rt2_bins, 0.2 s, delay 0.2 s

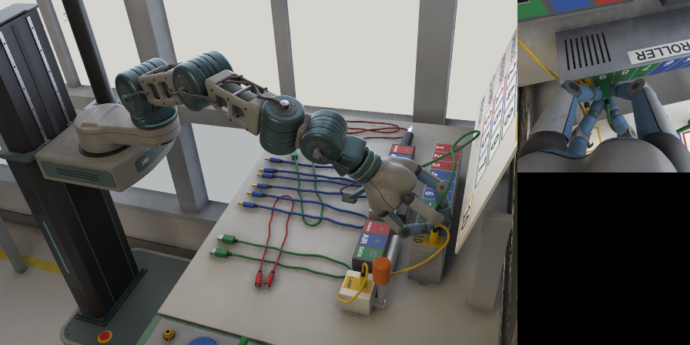R 909 -151 974, 75 12 -65, 48 57 67, 3, tips 0 -14 154, 22 0 158, 0 9 155, -8 0 155. Base. Camera 954 -899 1634, -37 72 -59, 92 38 -12

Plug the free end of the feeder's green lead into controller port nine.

0 126 128 133 128 128 128 255 128 128 128 128 128 128 128 128 128 128 128 128 128 128 128
